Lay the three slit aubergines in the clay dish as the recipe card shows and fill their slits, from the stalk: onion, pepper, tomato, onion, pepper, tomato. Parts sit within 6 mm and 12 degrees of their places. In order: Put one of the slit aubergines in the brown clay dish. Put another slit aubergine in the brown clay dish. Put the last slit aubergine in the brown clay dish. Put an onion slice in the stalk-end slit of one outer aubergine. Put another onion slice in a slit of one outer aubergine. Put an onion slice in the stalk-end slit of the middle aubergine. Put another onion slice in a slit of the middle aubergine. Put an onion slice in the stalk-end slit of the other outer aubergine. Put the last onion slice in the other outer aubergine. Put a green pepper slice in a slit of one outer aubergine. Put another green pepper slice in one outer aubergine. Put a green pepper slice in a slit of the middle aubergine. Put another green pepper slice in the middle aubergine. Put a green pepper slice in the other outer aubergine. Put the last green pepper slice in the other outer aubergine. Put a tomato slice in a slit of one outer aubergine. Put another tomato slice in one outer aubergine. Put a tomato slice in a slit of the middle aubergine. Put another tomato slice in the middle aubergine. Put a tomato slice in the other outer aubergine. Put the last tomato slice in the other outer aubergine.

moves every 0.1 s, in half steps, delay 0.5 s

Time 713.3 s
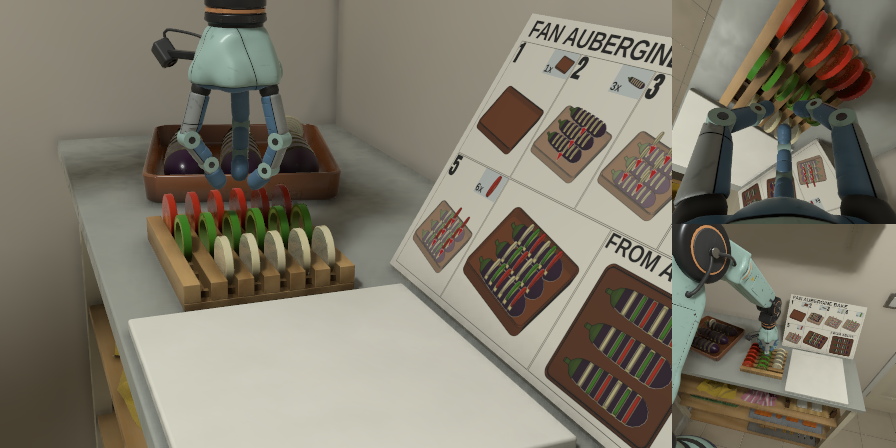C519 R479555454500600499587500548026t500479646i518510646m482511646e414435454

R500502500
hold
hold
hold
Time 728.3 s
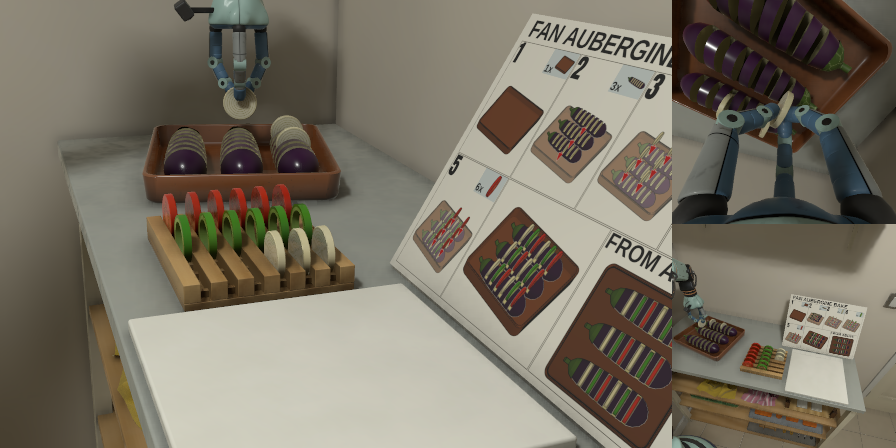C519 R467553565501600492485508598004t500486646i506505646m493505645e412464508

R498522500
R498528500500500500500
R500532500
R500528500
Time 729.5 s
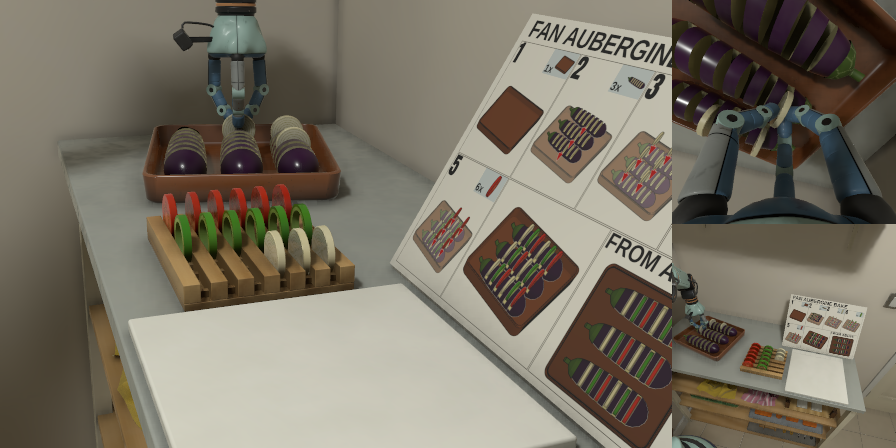C519 R466563566502600491485509598005t500485647i506505646m493505645e414469510

R500498500
R500480500
R501464496500502500500t500501500i502501501m497501501
R505458473500508500500t500503500i502501500
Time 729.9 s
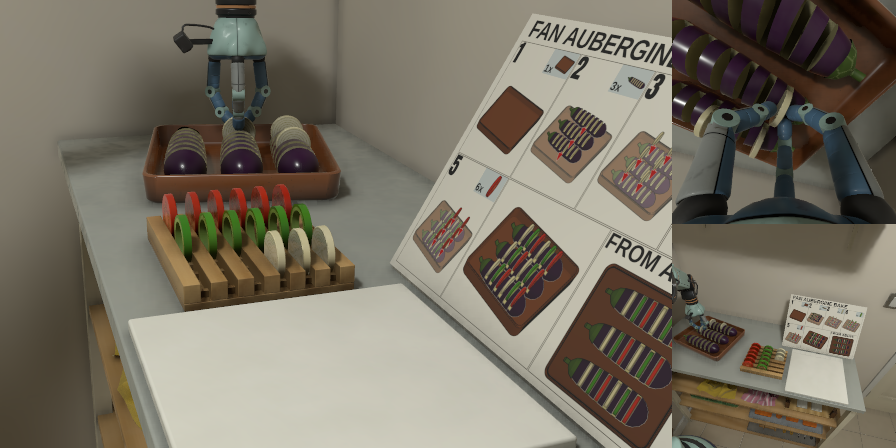C519 R466564566502600491485509598017t500480647i512508646m488508646e414469510

R511462446500516500500m498501500
R516478419502526500500
R520492403502532502500
R523498394502534502500
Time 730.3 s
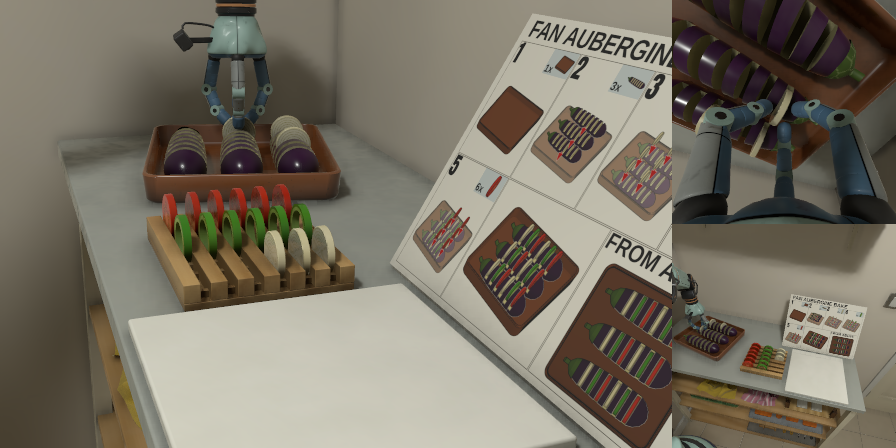C519 R466561566502600491485509598025t500476647i516510646m484510646e413467510

R523500394502534500500
R521500395502534500500
R519498397502534500500
R521498395500534500500
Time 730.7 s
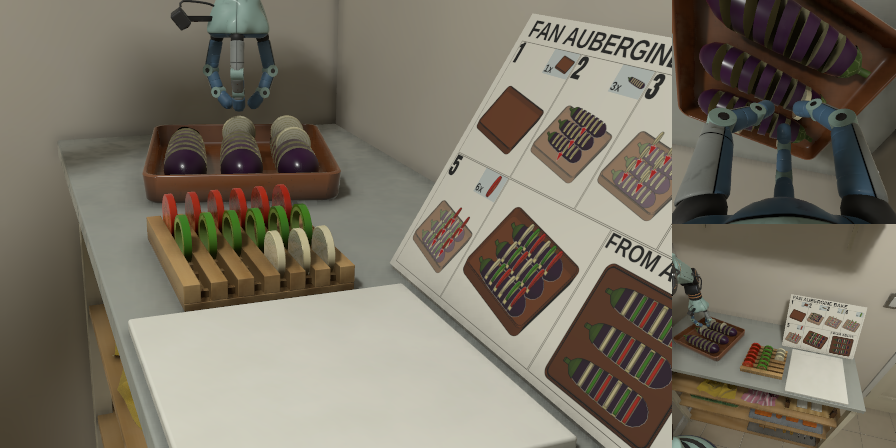C519 R469555553501600492500508600026t500479647i518511646m482511646e414456500

R521500395500534500500
R521500397502534500500
R521500397502534498500
R521500395500534498500
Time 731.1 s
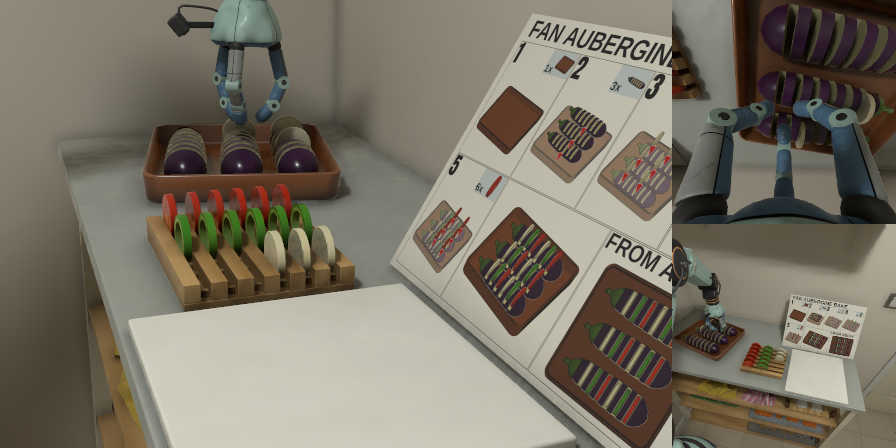C519 R474555530499600495526506597026t500479647i518511646m482511646e415447487

R521500395500534500500
R521498397502534500500
R521498395502534498500
R521500395500534498500
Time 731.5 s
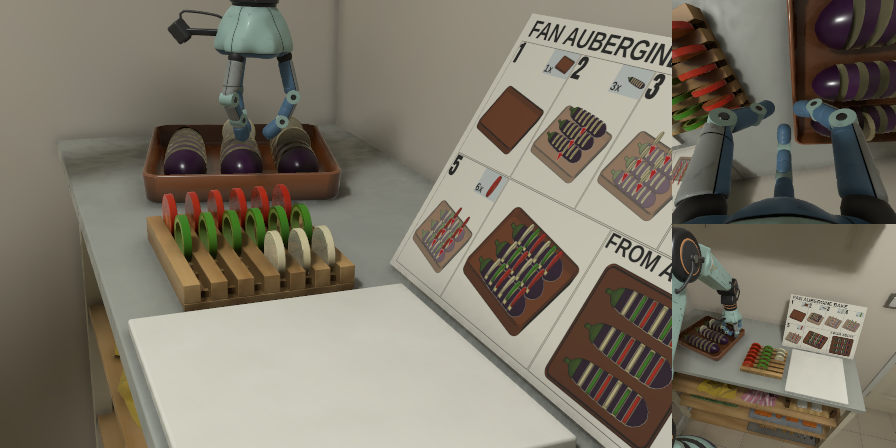C519 R478555507498600497550504587026t500479647i518511646m482511646e416442476

R521500395500534498500
R521502395500534498500
R520504399500532498500
R517514413500530498500
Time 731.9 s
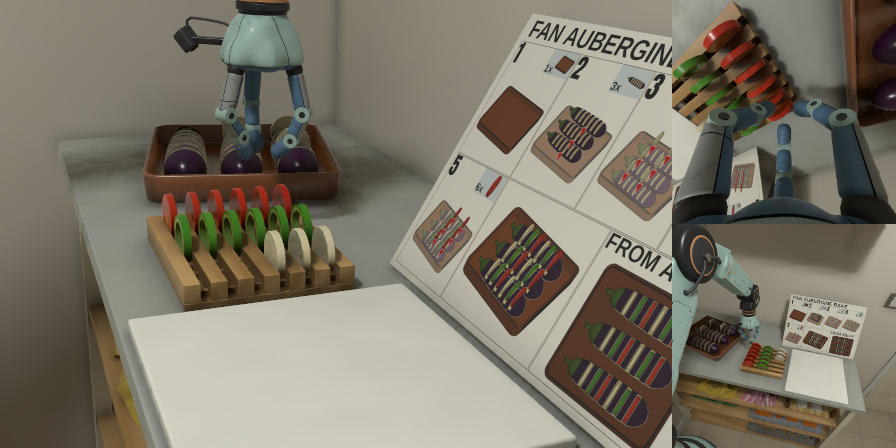C519 R483555484498600499570502571026t500479647i518511646m482511646e418440465

R514522432500524498500
R507520463498514498500
R502512488
R500504500
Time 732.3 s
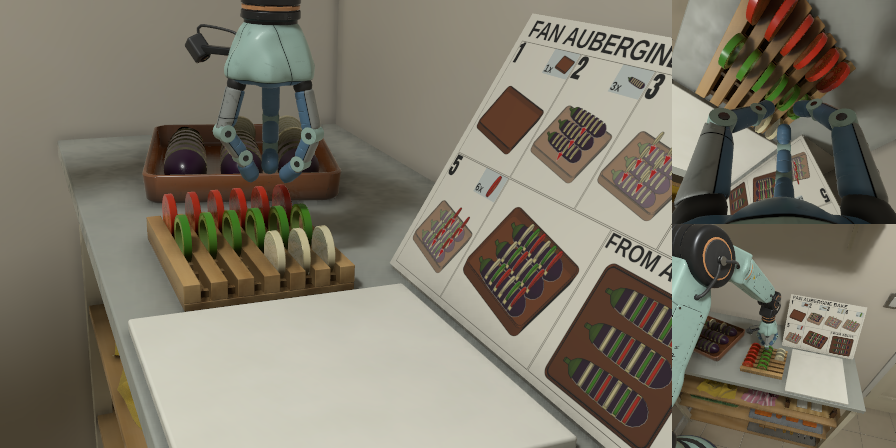C519 R488555461499600500586501551026t500479647i518511646m482511646e420440455

hold
hold
R500514500
R500528500
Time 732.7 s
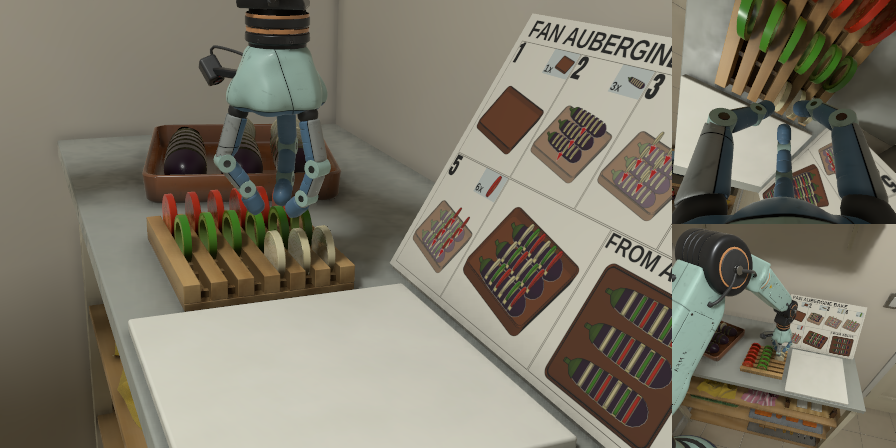C519 R490559449500600500593500537026t500479647i518511646m482511646e423443451

R500532500
R500530500t500505500i496498500m504498500
R500524500
R500516500t500505500m504498500
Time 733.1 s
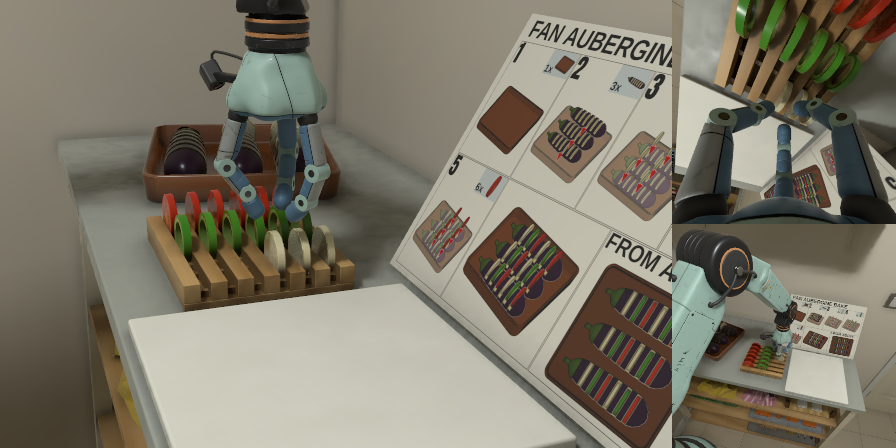C519 R490559449500600500593500537026t500479647i518511646m482511646e423443451

R500510500t500505500i496497500m504497500
Rt500505500m504497500
Rt500505500i496497500m504497500
Rt500500499i501500500m504497500
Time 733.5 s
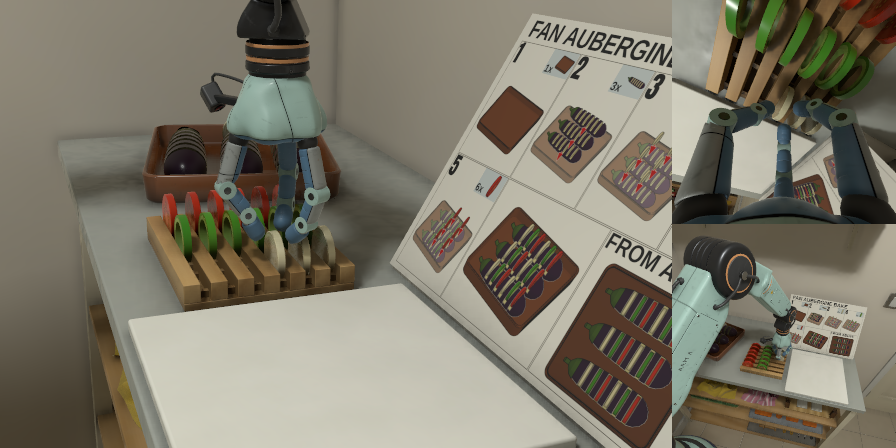C519 R490566449500600500593500537022t500481647i517510646m483510646e426446451

Ri501500500m505497500
Rt500503499i498499499m502498499
Rt500508498i494496497m504497497
Rt500511496i489494495m507495495
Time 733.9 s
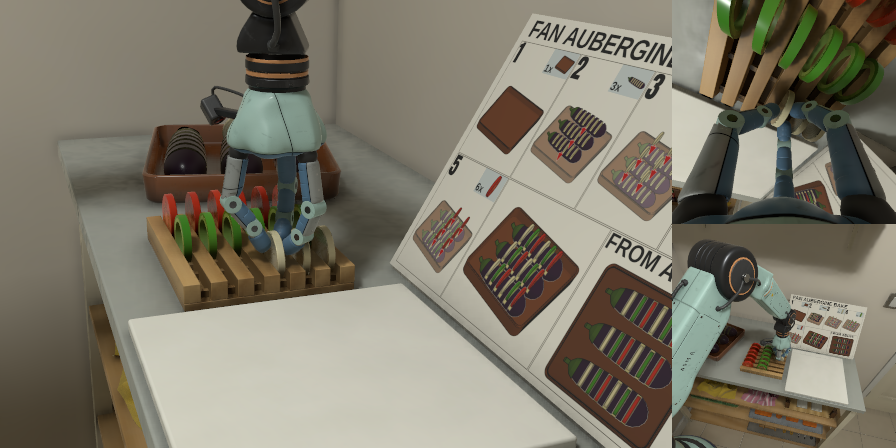C519 R490568449500600500593500537013t500486647i513508647m487508647e426447451

Rt500511495i489492494m510493493
Ri492492495m509492494
Ri496493496m506492495
R500490500i496493497m505492496
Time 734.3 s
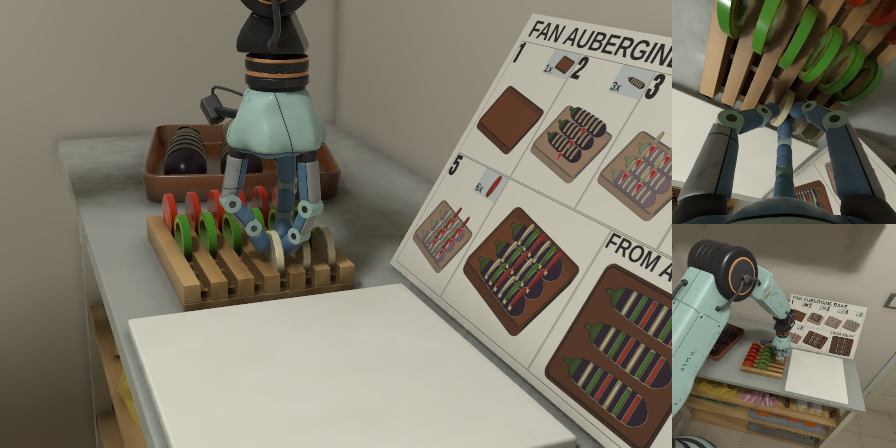C519 R490568449500600500593500537011t500486647i513508647m490507647e426447451

R500476500i493494495m507493495
R500454500
R500434502
R498428512500494500500
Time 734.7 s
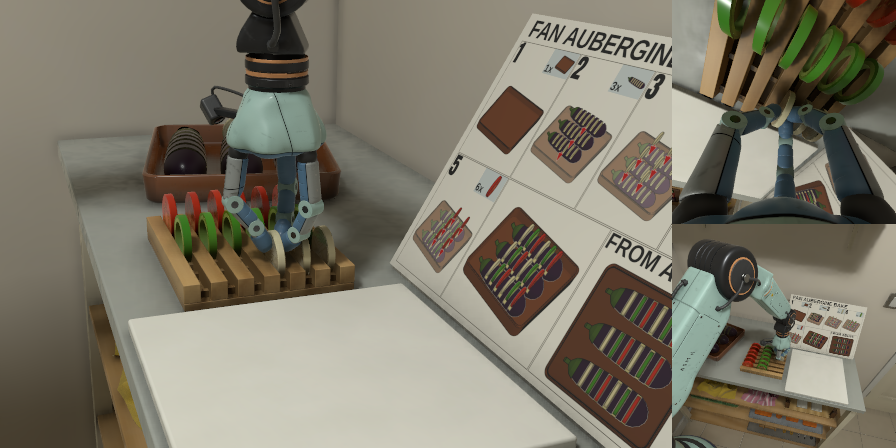C519 R490568449500600500593500537005t500488647i507507645m493507645e426447451

R494436531500488502500
R490456562500476502500
R484478585498466502500i495493496
R480492599499462504500
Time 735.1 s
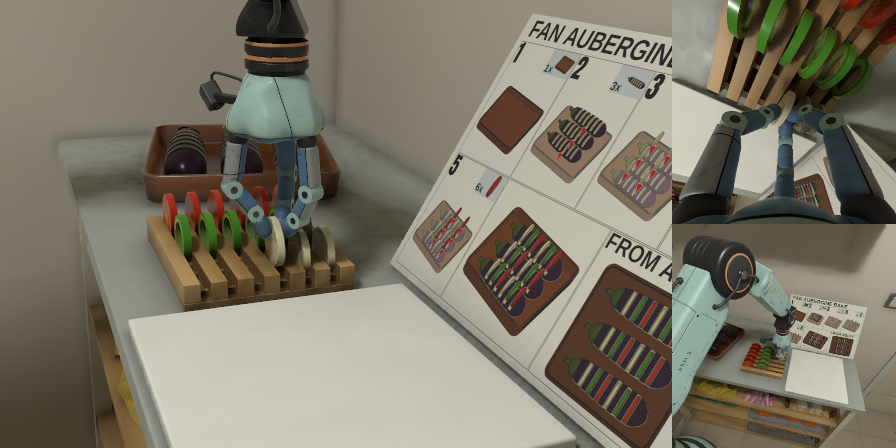C519 R490560449500600500593500537005t500488647i507507645m493507645e422442451

R478498601499462504500
R480500601500460502500
R480500601500460502500
R480500599498462502500
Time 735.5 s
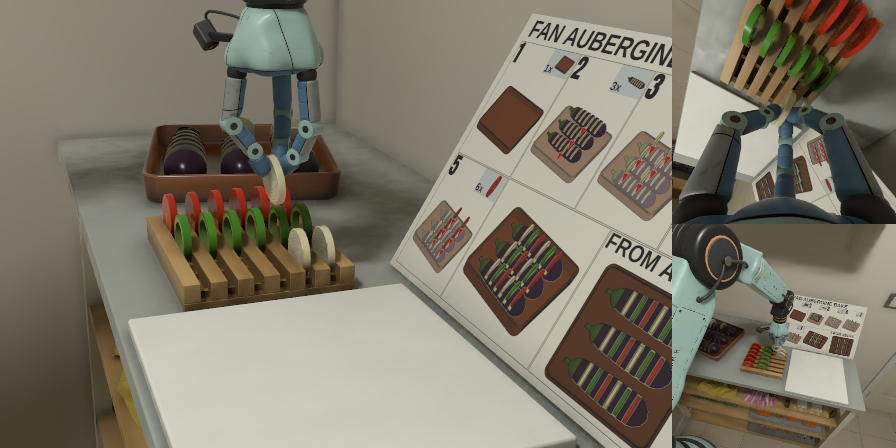C519 R488549458500600500587500549005t500488647i507507644m493507645e417437456

R478500601498462502500
R478500599498460502500
R480500601500460502500
R480500599500462500500
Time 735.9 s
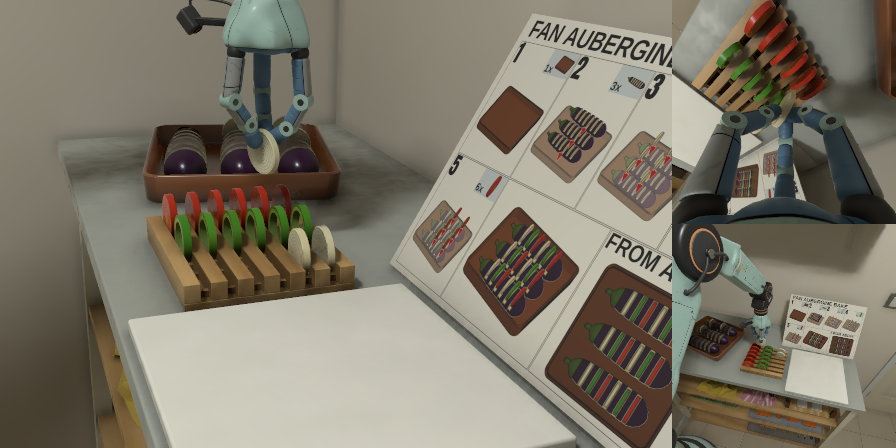C519 R484548480498600498568503573005t500488647i507507644m493507645e415438465

R478502601498462500500
R478502601498462500500
R480500601498460502500
R480500599498460502500
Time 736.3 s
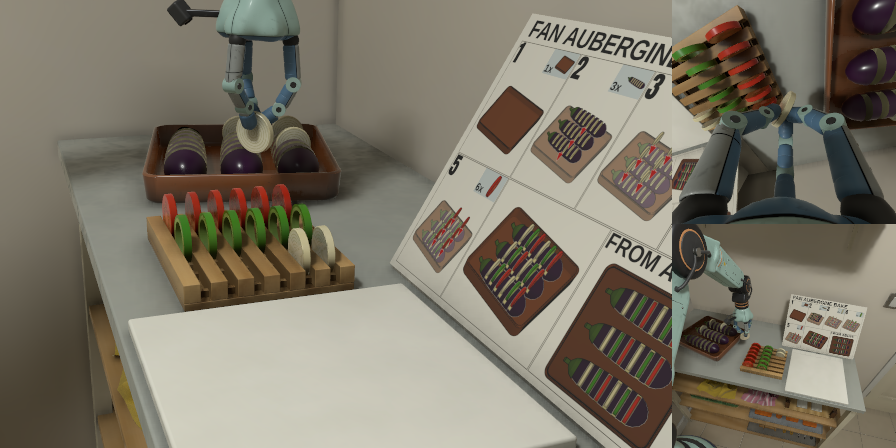C519 R479548502498600495544505590005t500488647i507507644m493507645e414440475

R480504597498462500500
R482516583500468498500
R486526562500474500500
R494520533500484500500
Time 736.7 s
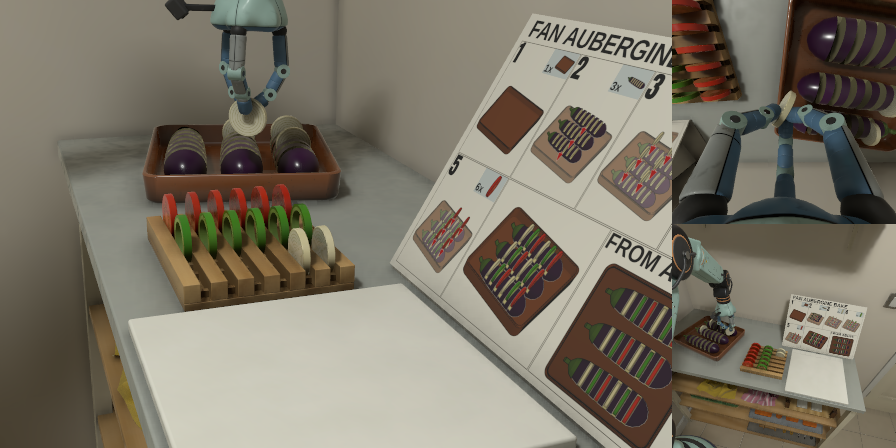C519 R474548524499600493516507598005t500488647i507507644m493507645e413445487

R500510512
R500504500
hold
hold
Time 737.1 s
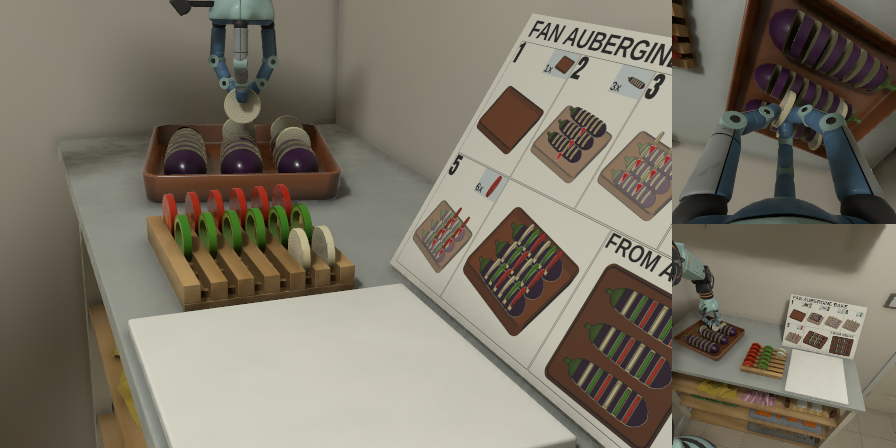C519 R470550543501600491489509599005t500488647i507507644m493507645e413452497

R500500500
hold
hold
R500508500498500500500
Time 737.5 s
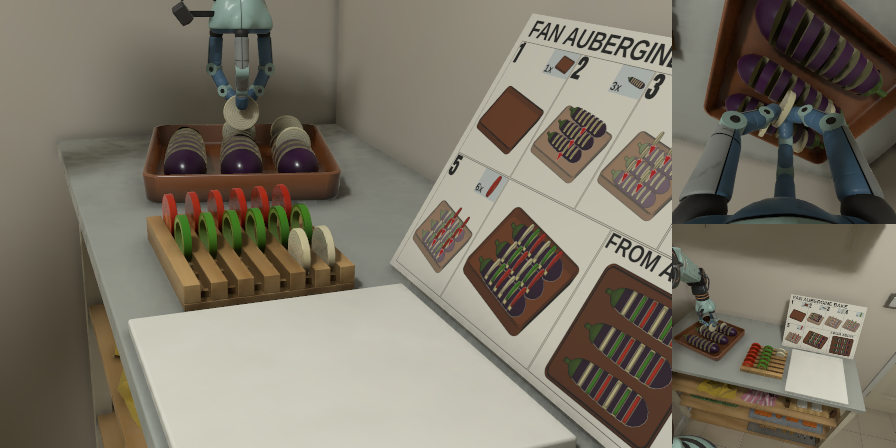C519 R470552546501600491485509598005t500488647i507507644m493507645e413453498

R498516498496500500500
R498522498
R500524500
R500526500
R500528500
R500524500
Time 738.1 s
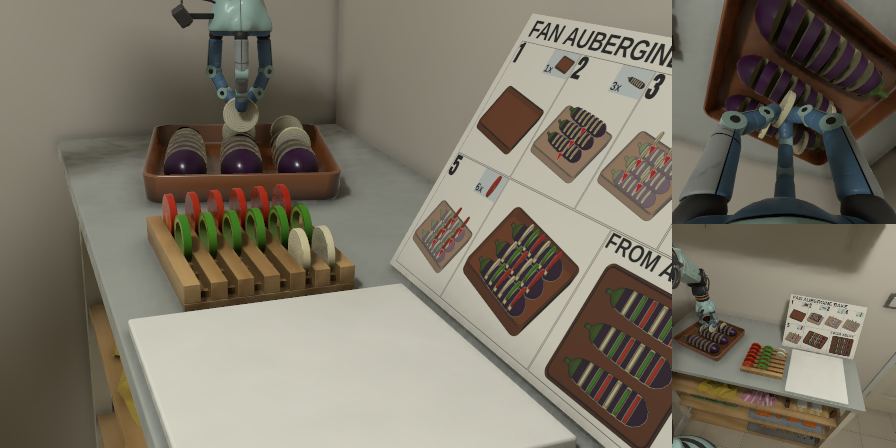C519 R469554546501599490485510598005t500488647i507507644m493507645e413454498

R500518500i494494496
R500512502t500506497i498496498m503496498
R500508502t500498499i505500501m496500500
Rt500494500i509503502m491503502
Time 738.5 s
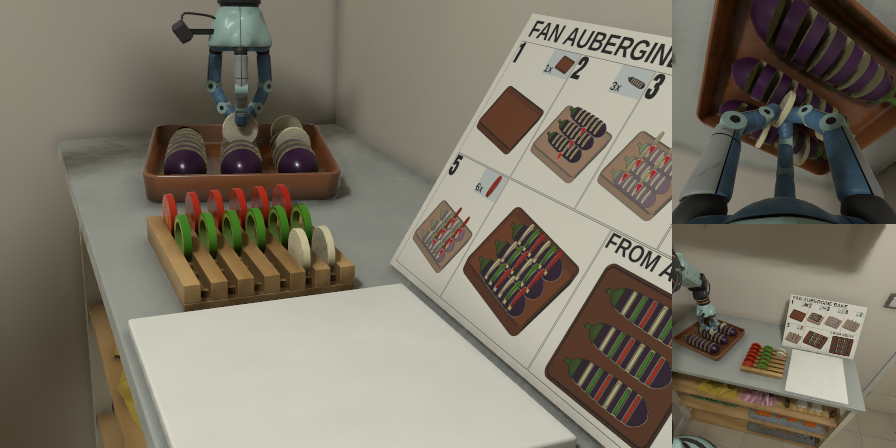C519 R469560546501599489485511598005t500488647i507507644m493507645e414456499

Rt500494500i510503502m490503502
Rt500495500i509503502m491503502
Ri504501501m496501501
Rt500499500i501500500m499500500
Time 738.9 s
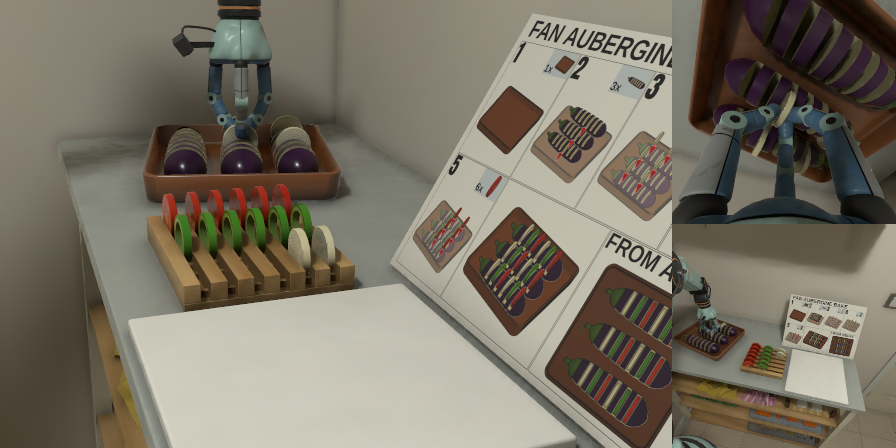C519 R470563546501599489485511598006t500487647i508507645m493507645e415458500

Ri499500500
R498498500t500501500
R500484500
R502466498t500499500i501501500m499501500
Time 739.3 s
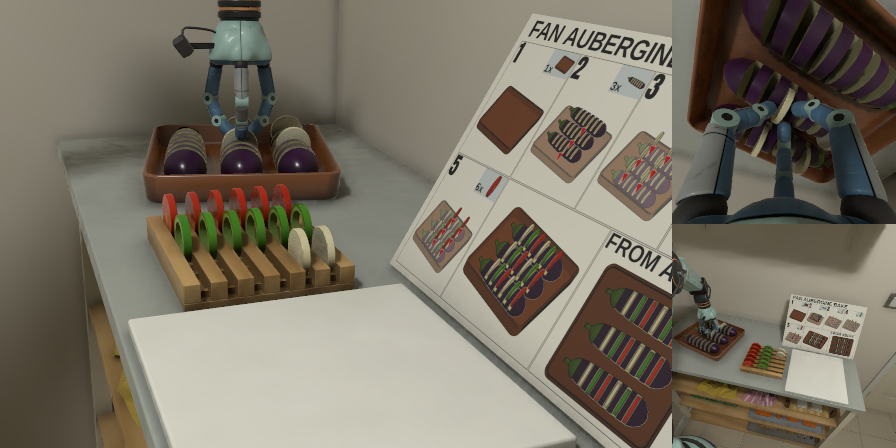C519 R470563546501599490485511598024t500480647i517510647m483510647e415458500

R507460475500510500500
R515468444500522500500
R524482416502532500500
R528492400504538500500
R529498396504540500500
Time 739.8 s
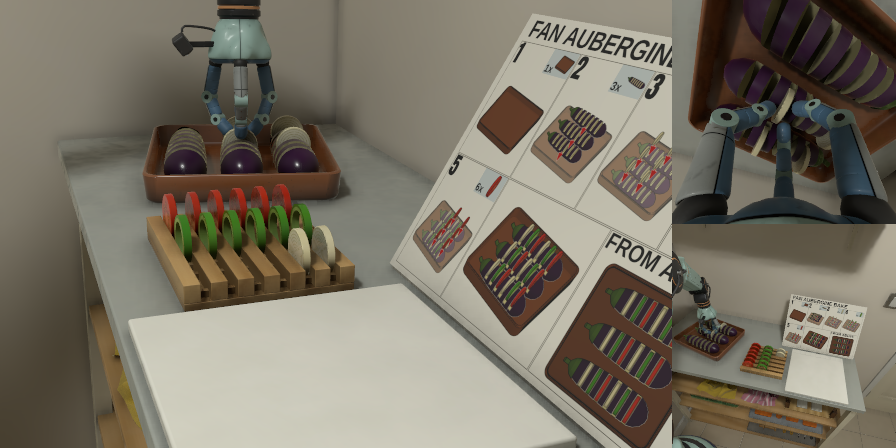C519 R469560546501599489485511598023t500481647i517510647m483510647e414456499

R529500394502542500500
R529500396502542500500
R529500394502544500500
R529498394502542500500
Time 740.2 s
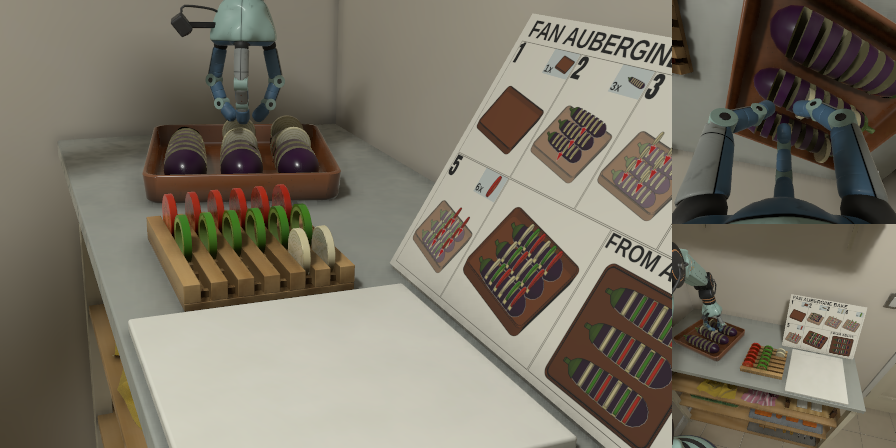C519 R473555533500600491503509600025t500479647i518511647m482510647e415449490

R529500394504542498500
R529500396502542498500
R529500394502542498500
R529500396502542498500
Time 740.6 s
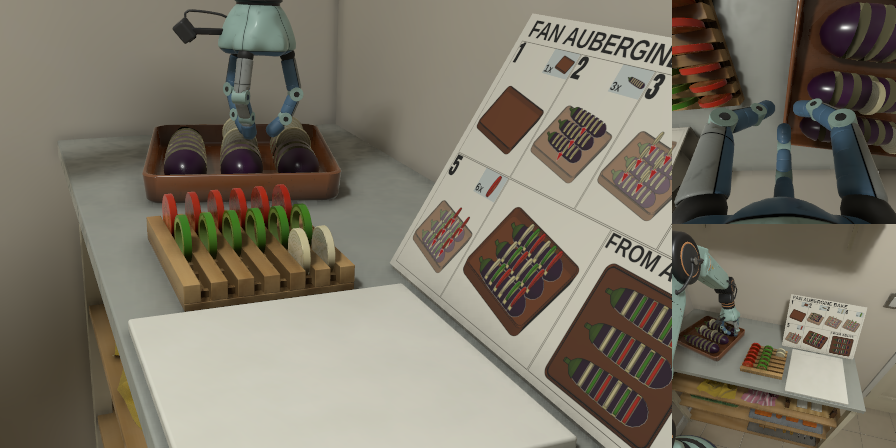C519 R480555510498600494534506594026t500479647i518511647m482510647e418445478

R527500396502542498500
R529500394500542498500
R527502396500542496500
R523512410500538496500
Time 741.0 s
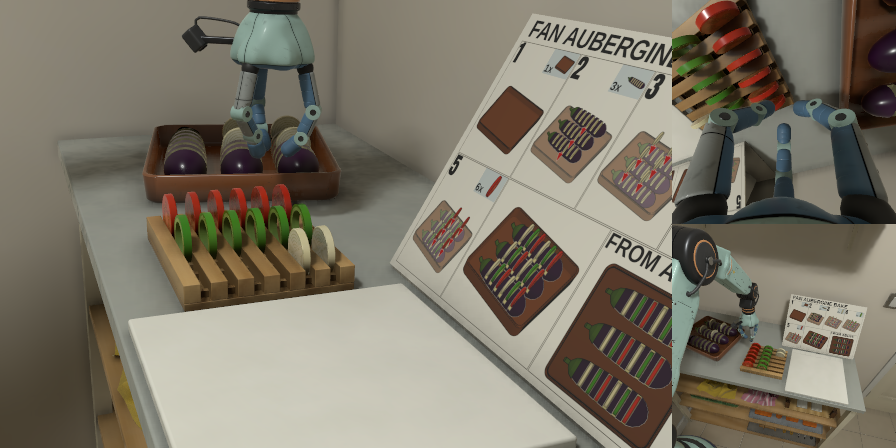C519 R486555487497600497562504578026t500479647i518511647m482510647e420443467

R519522429500530498500
R513522458500518498500
R504512485
hold
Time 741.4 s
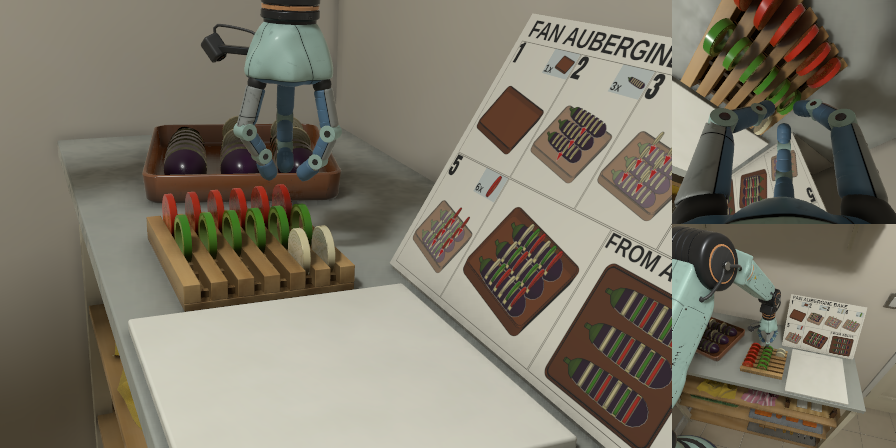C519 R493555464498600499584502554026t500479647i518511647m482510647e423444456

R498502502
hold
hold
hold
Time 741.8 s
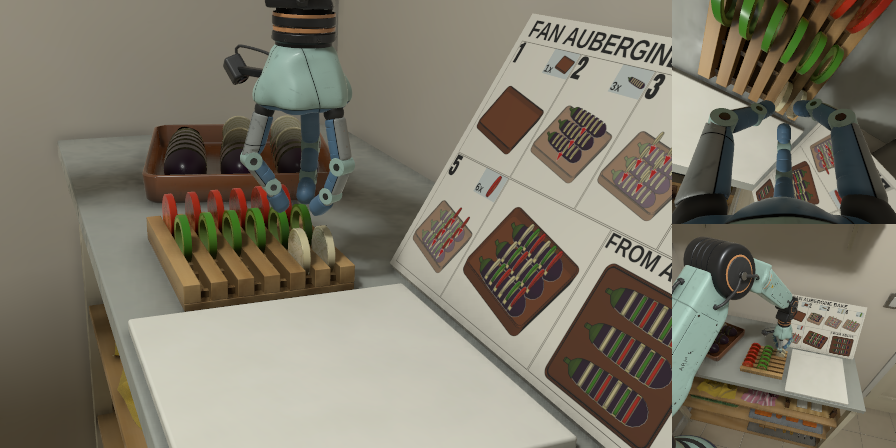C519 R496559451500600500593500537026t500479647i518511647m482510647e426446451

R500512502
R502526502
R502532502
R500530500t500506500i495497500m505497500
